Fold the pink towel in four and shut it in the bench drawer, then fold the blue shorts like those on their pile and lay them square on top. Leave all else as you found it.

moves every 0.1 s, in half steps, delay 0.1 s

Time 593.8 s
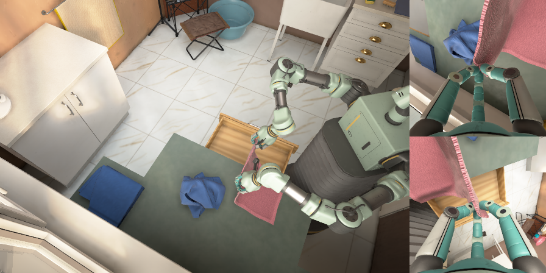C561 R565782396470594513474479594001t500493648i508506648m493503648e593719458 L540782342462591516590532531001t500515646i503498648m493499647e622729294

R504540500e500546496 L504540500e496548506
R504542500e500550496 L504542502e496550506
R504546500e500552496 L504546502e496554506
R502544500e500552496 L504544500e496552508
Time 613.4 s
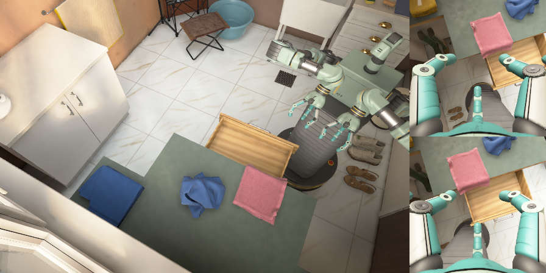C561 R616758415458581460469529590088t500448647i545526646m455526646e590716485 L646758385458581459410471534088t500552647i545474647m455474647e714721354

B501469521
B502457529
B502447535
B502440539
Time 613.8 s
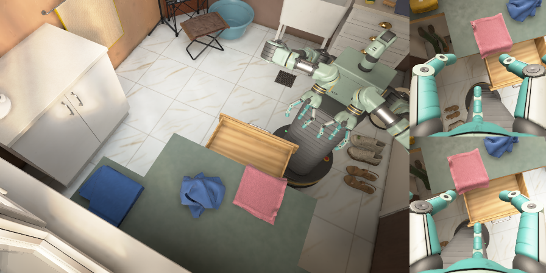C561 R610758419461581457462529588088t500448647i545526646m455526646e577716488 L642758391461581456408471527088t500552647i545474647m455474647e710720366

B503437542
B504436543
B504437542
B503441539
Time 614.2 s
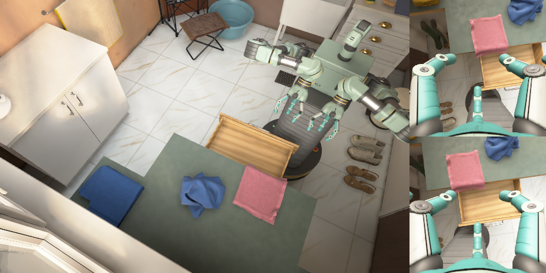C561 R597758424467582452452529583088t500448647i545526646m455526646e558716488 L633758400467581452406471515088t500552647i545474647m455474647e705721384

B502448535
B502457529
B501467522
B501480514
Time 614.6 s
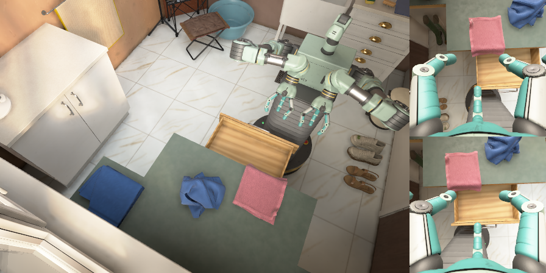C561 R589758427471581450445529578088t500448647i545526646m455526646e546716487 L626758406472581449404471508088t500552647i545474647m455474647e700721394

B500492506
hold
hold
hold
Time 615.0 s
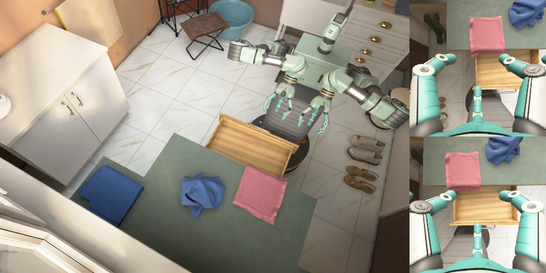C561 R588758426472582449444529578088t500448647i545526646m455526646e543716486 L626758406472581449405471506088t500552647i545474647m455474647e699721397

hold
hold
hold
hold
